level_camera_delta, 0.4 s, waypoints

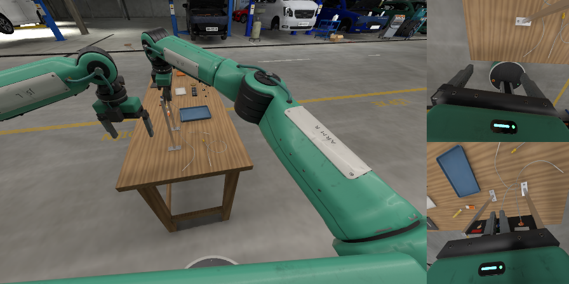R -192 290 586, -7 98 20, 10 21 -97, 8. L -270 312 365, 0 100 0, 100 0 6, 110. Camera 536, 0 69 72, 100 0 0

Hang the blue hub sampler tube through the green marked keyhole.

R524461497501500501544 L500500500500500500500
